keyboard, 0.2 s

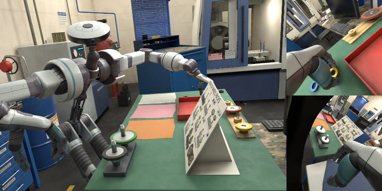R -328 319 581, 0 100 -1, 80 1 60, 58, tips 21 18 154, 30 97 155, 6 97 155. L 412 523 1633, 0 100 0, -94 0 34, 31, tips 22 -31 153, 30 -82 155, 6 -82 155. Base. Camera 546, -3 28 96, 99 11 0

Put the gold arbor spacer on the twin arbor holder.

L> r7 x15
